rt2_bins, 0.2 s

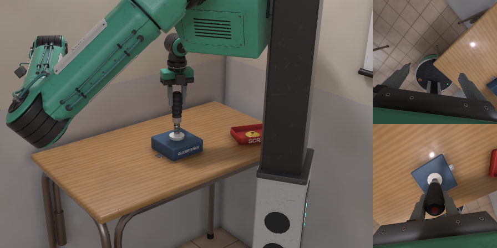R 321 -407 194, 0 0 -100, -80 -60 0, 36. L 493 89 294, 0 0 -100, 0 -100 0, 110. Base. Camera -243 1207 869, 28 -87 -41, -95 -31 1

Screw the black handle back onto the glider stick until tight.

0 128 128 128 128 129 60 193 128 128 128 128 128 128 0 128 128 128
